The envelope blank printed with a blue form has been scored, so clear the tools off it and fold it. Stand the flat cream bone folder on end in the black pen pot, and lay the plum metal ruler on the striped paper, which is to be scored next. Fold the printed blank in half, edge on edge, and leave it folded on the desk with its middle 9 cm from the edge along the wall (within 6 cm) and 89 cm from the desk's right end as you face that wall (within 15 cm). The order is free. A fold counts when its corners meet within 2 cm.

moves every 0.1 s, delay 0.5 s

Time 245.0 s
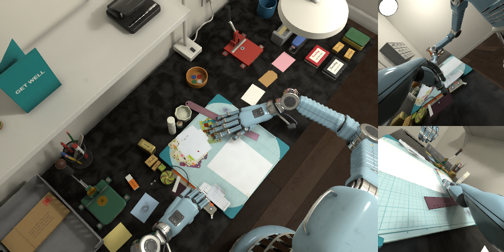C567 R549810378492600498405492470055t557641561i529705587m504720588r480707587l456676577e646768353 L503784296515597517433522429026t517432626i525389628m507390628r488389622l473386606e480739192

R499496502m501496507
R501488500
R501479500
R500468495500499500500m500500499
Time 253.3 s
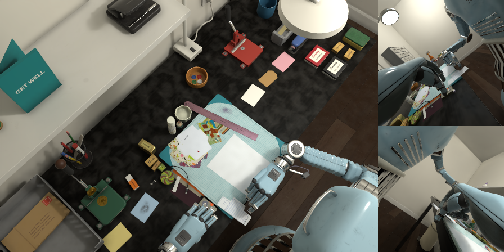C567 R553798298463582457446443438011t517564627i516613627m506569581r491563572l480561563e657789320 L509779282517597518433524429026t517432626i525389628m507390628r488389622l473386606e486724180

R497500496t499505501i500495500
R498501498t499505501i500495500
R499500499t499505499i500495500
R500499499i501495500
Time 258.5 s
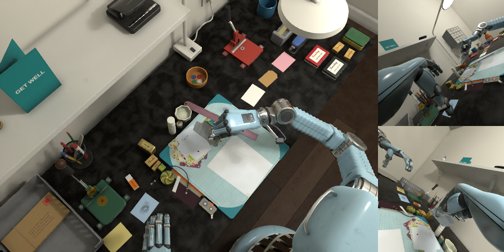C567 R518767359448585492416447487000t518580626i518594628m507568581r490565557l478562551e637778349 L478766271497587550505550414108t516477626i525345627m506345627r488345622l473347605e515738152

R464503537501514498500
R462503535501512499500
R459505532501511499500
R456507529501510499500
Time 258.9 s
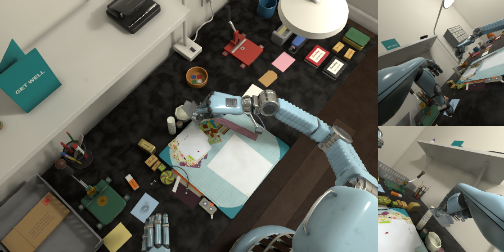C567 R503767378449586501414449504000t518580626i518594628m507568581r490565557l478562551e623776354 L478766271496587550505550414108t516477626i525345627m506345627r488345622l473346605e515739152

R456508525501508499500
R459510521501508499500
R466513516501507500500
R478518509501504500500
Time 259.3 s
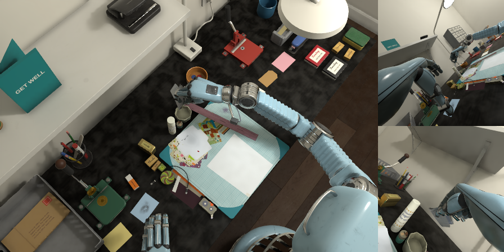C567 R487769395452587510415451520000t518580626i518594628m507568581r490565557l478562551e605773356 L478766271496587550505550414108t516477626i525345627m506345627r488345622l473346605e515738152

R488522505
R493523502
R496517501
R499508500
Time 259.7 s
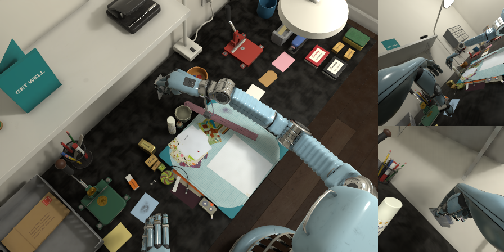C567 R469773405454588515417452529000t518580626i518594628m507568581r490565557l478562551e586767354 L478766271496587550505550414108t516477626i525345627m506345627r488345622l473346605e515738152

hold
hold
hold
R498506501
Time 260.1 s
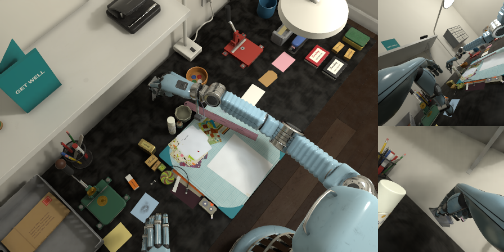C567 R466782407455588516417452530000t518580626i518594628m507568581r490565557l478562551e582766353 L478766271497587550505550414108t516477626i525345627m506345627r488345622l473346605e515739152

R496511502
R496512501
R499512500
R501511498
R502512496t498506498i501492497m500499497
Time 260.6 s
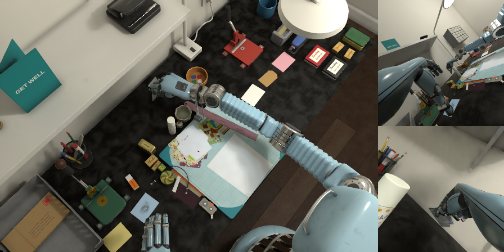C567 R466783407455588516417452530000t518580626i518594628m507568581r490565557l478562551e581766352 L478766271497587550505550414108t516477626i525345627m506345627r488345622l473346605e515739152

R501510495t498502499i500498498r500500502l501500502
R501509496t499498500i499509499m500500499r500499505l501499504
R501508497t498490500i498516499m500501500r500498511l502498509
R502508498t498491500i498516500r500499507l501499505
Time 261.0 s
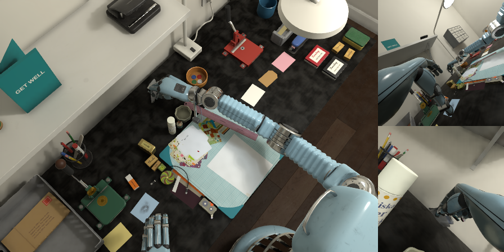C567 R465788407455588516417452530000t518580626i518594628m507568581r490565557l478562551e580767351 L478766271497587550505550414108t516477626i525345627m506345627r488345622l473346605e515739152

R502506499t498490500i499509500r500500503
R501505499t499494500i500502500r500500503l501500502
R501504499r500500503l501500502
R502503498l501500502
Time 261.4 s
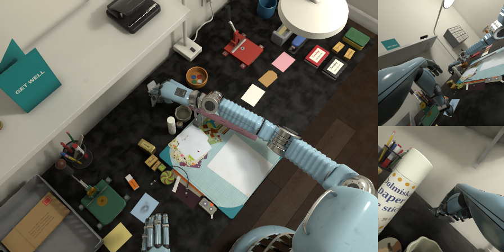C567 R465793406455588516417452530000t519579626i518599627m506568582r490564561l478562554e580769350 L478766271497587550505550414108t516477626i525345627m506345627r488345622l473346605e515739152

Rt500502499r500500503l501500502
R501501500t500502498l501500502
hold
hold
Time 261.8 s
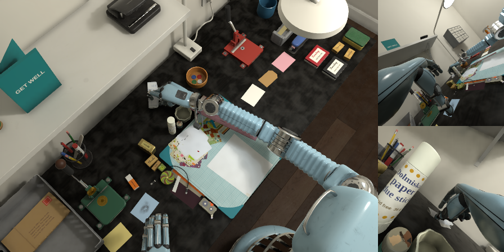C567 R465796405455588516417452530006t516568627i516611627m507569581r490563568l479560560e581770349 L478766271497587550505550414108t516477626i525345627m506345627r488345622l473346604e515739152

hold
hold
R505492499
R509484497t499495500i500507500
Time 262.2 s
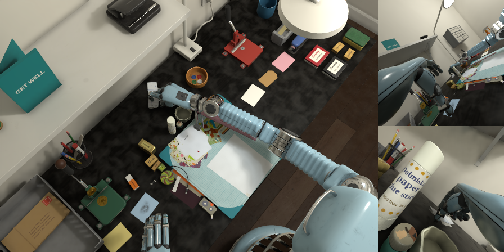C567 R466796405455588516417452530008t517566627i516611627m507570581r490563572l479560562e581770349 L478766271497587550505550414108t516477626i525345627m506345627r488345622l473346604e515739152

R514478497t499485501i500518500
R517474497t499472500i500529500
R522469496t499470501i500534500
R527465495t499473500i500522500
R533467494500498500500t500484499i500513499
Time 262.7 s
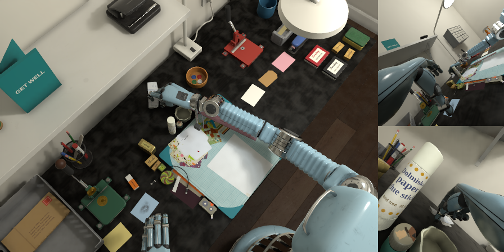C567 R467794404455588517417452529009t517566627i516611627m507570581r490563572l479560562e584772350 L478766271497587550505550414108t516477626i525345627m506345627r488345622l473346604e515739152

R539472493500496500500t500488497
R543480492499495501500e539502507
R545487491499494501500e543501505
R546490492500493500500e545498505
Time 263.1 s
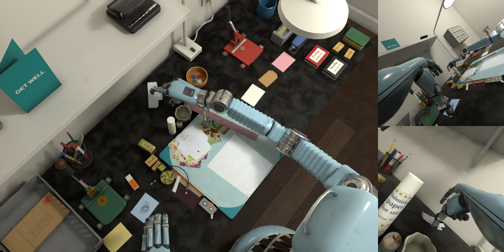C567 R476782403455588517418452530055t516537628i516648628m507569582r490563572l479560562e594775351 L478766271497586550505550414108t516477626i525345627m506345627r488345622l473346604e515739152

R547490492500493500500t500498499
R547491491499493500500
R547491491499493500500
R545491492499493500500
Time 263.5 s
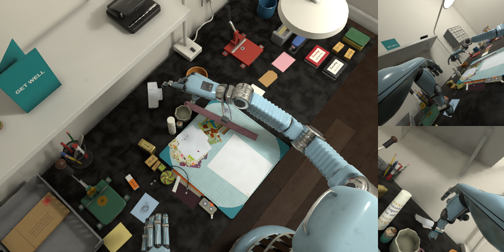C567 R493771399453587515417451526072t516524627i516655627m507569581r490563572l479560562e611776354 L478766271497586550505550414108t516477626i525345627m506345627r488345622l473346604e515739152

R541492493499493500500
R531494494500495500500
R521496496500497500500
R511498498
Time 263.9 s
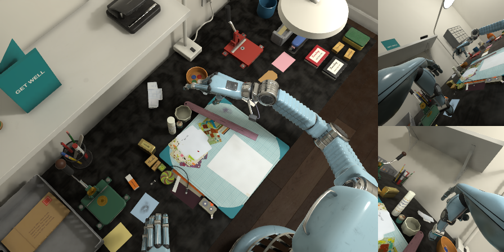C567 R514766395452587511415451518071t516524627i516655627m507569581r490563572l479560562e632774354 L478766271497586550505550414108t516477626i525345627m506345627r488345622l473346604e515739152

hold
R500500500499499500500
hold
hold
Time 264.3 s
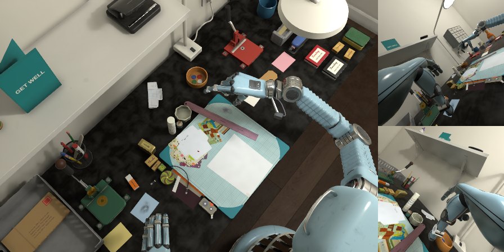C567 R530763392451587507414451511071t516524627i516655627m507569581r490563572l479560562e644772351 L478766271497586550505550414108t516477626i525345627m506345627r488345622l473346604e515739152

hold
hold
hold
hold
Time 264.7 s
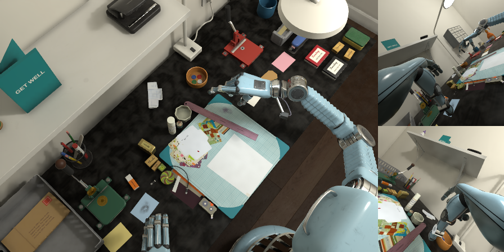C567 R531763391451587506414451510071t516524627i516655627m507569581r490563572l479560562e644772351 L478766271497586550505550414108t516477626i525345627m506345627r488345622l473346604e515739152

hold
hold
hold
hold
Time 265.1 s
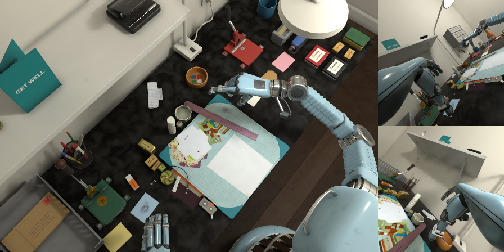C567 R531763391451587506414451510071t516524627i516655627m507569581r490563572l479560562e644772351 L478766271497587550505550414108t516477626i525345627m506345627r488345622l473346604e515739152

hold
hold
hold
hold
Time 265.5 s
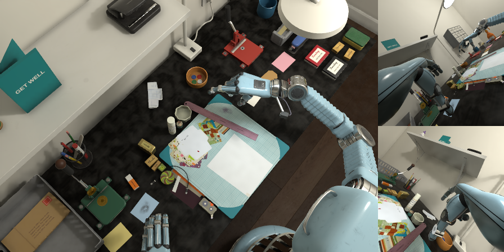C567 R531763391451587506414451510071t516524627i516655627m507569581r490563572l479560562e644772351 L478766271497587550505550414108t516477626i525345627m506345627r488345622l473346604e515739152

done
